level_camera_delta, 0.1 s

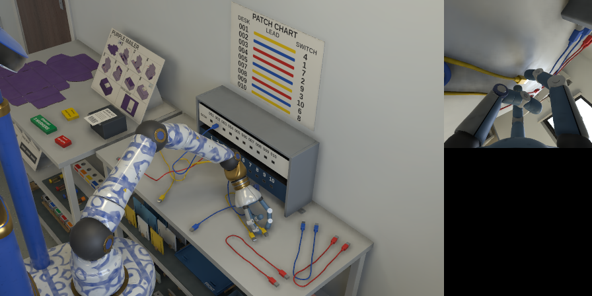R 132 1279 1288, 41 77 -49, 50 -64 -58, 31, tips 0 28 101, 18 11 147, -18 10 147. Base. Camera 1291, 0 59 80, 100 0 0

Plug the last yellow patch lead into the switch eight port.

R498501501500503500499t500500501i500500500m499500500 B500500500
